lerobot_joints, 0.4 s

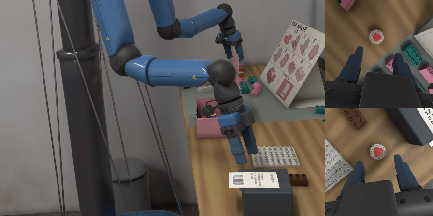R joints 18 9 87 1 -77 -1, 537 -360 77, 30 -9 -95, -30 -96 -1, 56. L joints 58 9 91 0 -82 -1, 338 622 105, 16 25 -95, 84 -54 0, 57. Torso joints 788. Base. Camera 708 -1496 611, -31 89 -33, 95 31 -6
{"right_j1.pos": 17.8, "right_j2.pos": 8.5, "right_j3.pos": 86.5, "right_j4.pos": 0.6, "right_j5.pos": -76.9, "right_j6.pos": -0.6, "right_grip.pos": 60, "left_j1.pos": 57.7, "left_j2.pos": 9.1, "left_j3.pos": 90.9, "left_j4.pos": 0.2, "left_j5.pos": -82.4, "left_j6.pos": -0.5, "left_grip.pos": 61, "t1.pos": 787.6, "forward.pos": 0.0, "left.pos": 0.0, "turn_left.pos": 0.0}

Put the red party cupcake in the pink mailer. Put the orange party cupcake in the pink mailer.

{"right_j1.pos": 17.8, "right_j2.pos": 8.5, "right_j3.pos": 86.6, "right_j4.pos": 0.6, "right_j5.pos": -76.9, "right_j6.pos": -0.6, "right_grip.pos": 60, "left_j1.pos": 58.1, "left_j2.pos": 10.9, "left_j3.pos": 83.4, "left_j4.pos": 0.0, "left_j5.pos": -76.3, "left_j6.pos": -0.5, "left_grip.pos": 61, "t1.pos": 787.6, "forward.pos": 0.1, "left.pos": 0.1, "turn_left.pos": 0.0}
